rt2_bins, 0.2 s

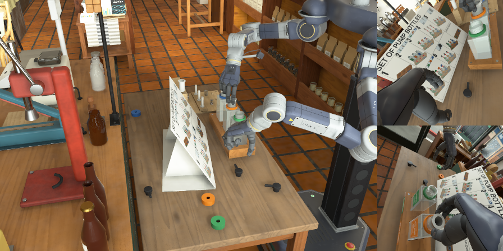R 467 -86 179, 2 0 -100, 50 87 0, 28, tips 15 24 125, 24 69 125, 5 65 124, -10 42 56, -22 41 51. L 536 218 144, 0 -1 -100, -64 77 0, 57, tips 15 -11 124, 24 -83 126, 7 -83 126, -10 -40 66, -21 -39 60. Base. Camera 908 1175 861, -17 -84 -52, -98 21 -2

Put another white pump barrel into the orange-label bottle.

0 130 125 146 129 127 124 116 128 124 127 128 132 128 129 137 127 128 127 132 127 127 132 128 128 128 128 128 128 101 128 128 128 128 128 128 128 128 128 128 128 128 128 128 128 128 128 128
